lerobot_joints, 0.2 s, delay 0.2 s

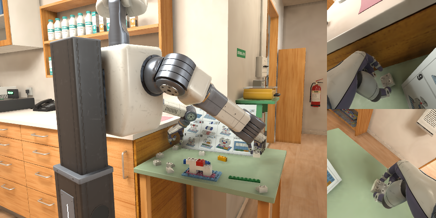R joints 54 19 -59 64 14 -87 105, 699 -224 58, 16 7 -98, 42 -91 0, 14, tips 15 26 124, 15 65 125, 7 44 70, -10 40 63, -21 39 57. L joints 72 17 -96 54 59 -101 159, 630 242 43, 16 7 -99, 40 -92 0, 29, tips 15 -17 124, 15 -77 125, 6 -43 74, -10 -40 66, -22 -39 60. Torso joints 688. Base. Camera -473 -663 447, 74 66 -14, 67 -74 -3
{"right_j1.pos": 53.8, "right_j2.pos": 19.4, "right_j3.pos": -58.6, "right_j4.pos": 64.0, "right_j5.pos": 14.1, "right_j6.pos": -87.4, "right_j7.pos": 105.1, "right_grip.pos": 14, "right_thumb_x.pos": 15.5, "right_thumb_y.pos": 26.0, "right_thumb_z.pos": 123.7, "right_index_x.pos": 15.1, "right_index_y.pos": 65.5, "right_index_z.pos": 124.8, "right_middle_x.pos": 6.8, "right_middle_y.pos": 43.9, "right_middle_z.pos": 70.4, "right_ring_x.pos": -9.5, "right_ring_y.pos": 40.1, "right_ring_z.pos": 62.5, "right_little_x.pos": -20.8, "right_little_y.pos": 39.3, "right_little_z.pos": 56.6, "left_j1.pos": 71.7, "left_j2.pos": 16.6, "left_j3.pos": -96.4, "left_j4.pos": 53.9, "left_j5.pos": 58.7, "left_j6.pos": -100.7, "left_j7.pos": 158.6, "left_grip.pos": 30, "left_thumb_x.pos": 15.3, "left_thumb_y.pos": -16.5, "left_thumb_z.pos": 123.9, "left_index_x.pos": 15.0, "left_index_y.pos": -76.8, "left_index_z.pos": 125.2, "left_middle_x.pos": 6.4, "left_middle_y.pos": -43.5, "left_middle_z.pos": 73.8, "left_ring_x.pos": -9.8, "left_ring_y.pos": -40.0, "left_ring_z.pos": 65.9, "left_little_x.pos": -21.5, "left_little_y.pos": -38.6, "left_little_z.pos": 59.7, "t1.pos": 688.5, "forward.pos": 0.0, "left.pos": 0.0, "turn_left.pos": 0.0}

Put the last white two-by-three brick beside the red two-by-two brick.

{"right_j1.pos": 45.4, "right_j2.pos": 36.8, "right_j3.pos": -60.5, "right_j4.pos": 101.1, "right_j5.pos": 19.2, "right_j6.pos": -86.3, "right_j7.pos": 93.0, "right_grip.pos": 0, "right_thumb_x.pos": 20.8, "right_thumb_y.pos": 67.3, "right_thumb_z.pos": 104.1, "right_index_x.pos": 23.0, "right_index_y.pos": 24.4, "right_index_z.pos": 102.8, "right_middle_x.pos": 6.8, "right_middle_y.pos": 43.9, "right_middle_z.pos": 66.4, "right_ring_x.pos": -9.5, "right_ring_y.pos": 40.2, "right_ring_z.pos": 58.6, "right_little_x.pos": -20.7, "right_little_y.pos": 39.7, "right_little_z.pos": 53.9, "left_j1.pos": 71.7, "left_j2.pos": 16.6, "left_j3.pos": -96.4, "left_j4.pos": 53.8, "left_j5.pos": 58.7, "left_j6.pos": -100.6, "left_j7.pos": 158.6, "left_grip.pos": 30, "left_thumb_x.pos": 15.4, "left_thumb_y.pos": -16.0, "left_thumb_z.pos": 123.9, "left_index_x.pos": 15.0, "left_index_y.pos": -76.6, "left_index_z.pos": 125.2, "left_middle_x.pos": 6.5, "left_middle_y.pos": -43.5, "left_middle_z.pos": 74.0, "left_ring_x.pos": -9.9, "left_ring_y.pos": -40.0, "left_ring_z.pos": 65.8, "left_little_x.pos": -21.3, "left_little_y.pos": -38.6, "left_little_z.pos": 59.7, "t1.pos": 689.1, "forward.pos": -0.1, "left.pos": 0.0, "turn_left.pos": 0.0}
